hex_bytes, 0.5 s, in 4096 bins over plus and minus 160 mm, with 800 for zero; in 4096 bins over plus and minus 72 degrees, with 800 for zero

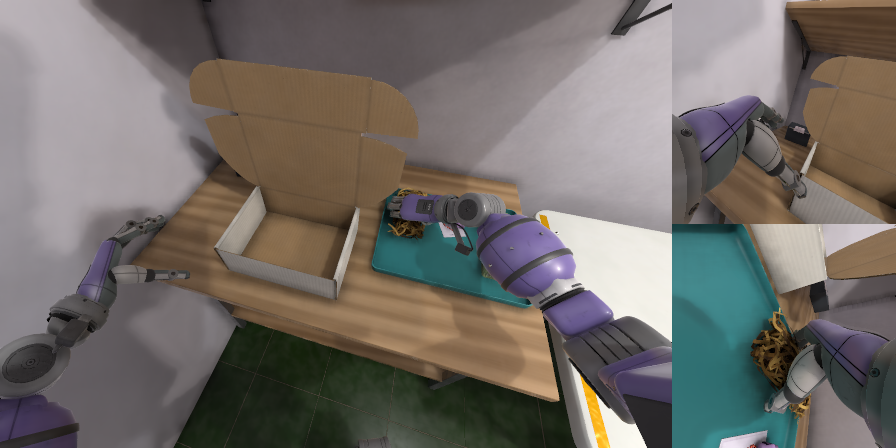R 209 551 463, 16 82 55, -96 0 28, 85, tips 15 -3 124, 21 97 125, 4 97 125, -12 97 122. L -310 407 266, 58 50 64, 52 39 -76, 96, tips 15 12 123, 21 -106 124, 4 -106 125, -13 -107 122. Base. Head -9 52. Camera 1333, 0 78 62, 100 0 0

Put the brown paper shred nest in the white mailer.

8008008008008008008C38018FB8027FF6E78018016FB8008016F8800800800800800800800000800800800800800800800800800800800800800800800800800
